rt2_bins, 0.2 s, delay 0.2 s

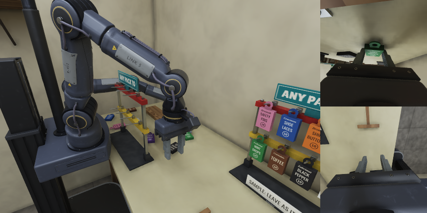R 292 -510 224, 0 0 -100, -100 -5 0, 40. L 608 -167 21, -15 -69 -71, 98 -21 0, 51. Base. Camera 49 -870 559, 44 81 -38, 87 -49 -2

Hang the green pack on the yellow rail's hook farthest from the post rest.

0 128 128 128 128 128 128 162 128 128 133 128 127 127 149 128 128 128
